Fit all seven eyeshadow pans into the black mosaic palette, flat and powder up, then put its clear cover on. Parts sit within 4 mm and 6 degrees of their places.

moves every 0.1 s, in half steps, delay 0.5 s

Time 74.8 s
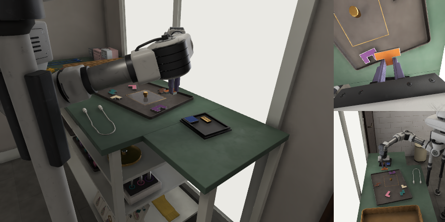C525 R512580467500600500571500571020e502526377

R538500434500432500500
R538502434499432501500
R540504435499432501500
R541508431500434500500
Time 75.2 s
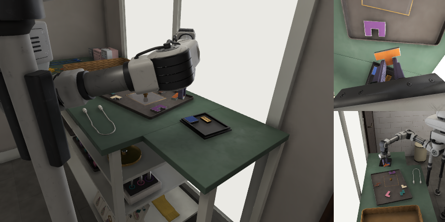C525 R520580453500600500530500595020e502529364

R541516428500444500500
R540526429500456500500
R531534449499472499500
R518538470499486499500
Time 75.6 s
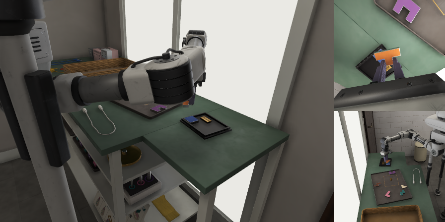C525 R528581439500600500482500598020e501532353

R507532487
R501522496
R500514500
R500508500
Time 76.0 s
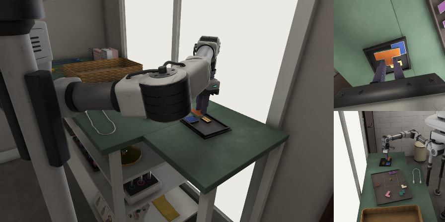C525 R536585425500600500452500588020e499537343

hold
hold
hold
R503506500
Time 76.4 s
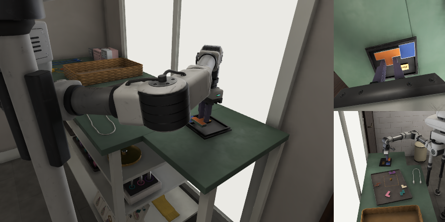C525 R537591424500600500450500587020e499539342

R503512500
R501514499
R500510500
R500510500
R500508500
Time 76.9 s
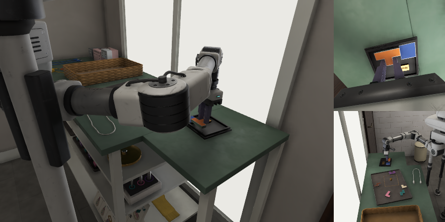C525 R537591424500600500450500587020e499540342

R500506500
hold
hold
hold
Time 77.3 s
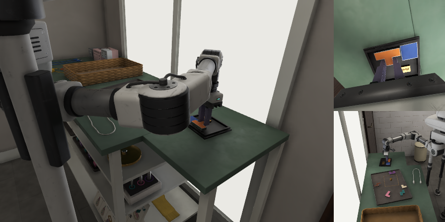C525 R537594424500600500450500587020e499541342

R497504500
R496508499500500500510
R496506499500500500507
hold
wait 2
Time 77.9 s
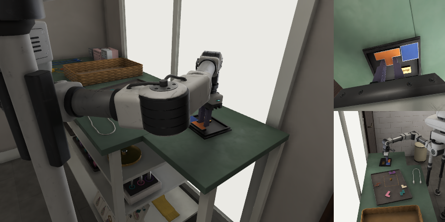C525 R537595424500600500450500587020e499541342

hold
R500500500
hold
hold
